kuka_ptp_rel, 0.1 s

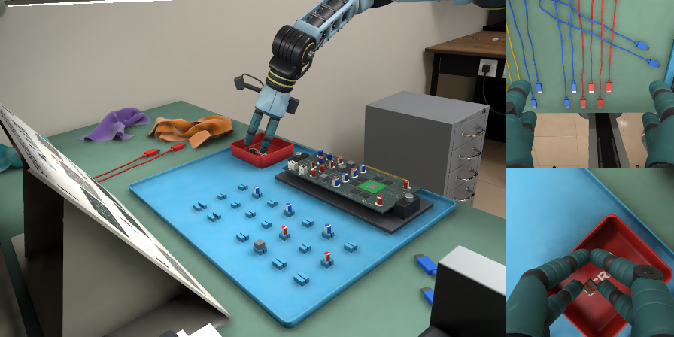R joints 76 97 -94 109 -118 60 -25, 422 -545 47, 31 -29 -91, -69 -73 0, 0, tips 19 -7 131, 19 8 131, -19 16 131, -19 -15 131. L joints 96 27 -72 86 -85 111 -29, 489 102 266, 0 0 -100, 0 -100 0, 112, tips 19 66 131, 19 -66 131, -19 -66 131, -19 66 131. Torso joints 653. Base. Camera 890 139 381, -50 -75 -43, -81 58 -9

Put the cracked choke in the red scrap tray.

R: PTP_REL {A1 -0.04, A2 -0.05, A3 0.01, A4 0.04, A5 -0.05, A6 0.01, A7 0.10}
R: GRIP(4.0)
R: SET_thumb({thumb_x 0.0, thumb_y -3.9, thumb_z 0.2})
R: SET_index({index_x 0.0, index_y 4.8, index_z 0.8})
R: SET_middle({middle_x 0.0, middle_y 2.5, middle_z 0.7})
R: SET_ring({ring_x 0.0, ring_y -2.5, ring_z 0.7})
